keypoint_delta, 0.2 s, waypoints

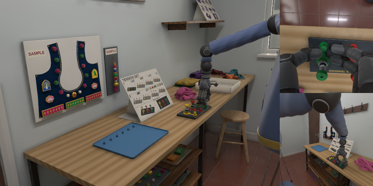R 428 535 1632, 0 100 0, -59 0 -80, 19, tips 0 -21 159, 15 20 160, -15 20 160. Camera 581, -1 26 96, 100 4 0

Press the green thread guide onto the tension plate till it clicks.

R498503490498500497504500504t500501500i500499500m500500500
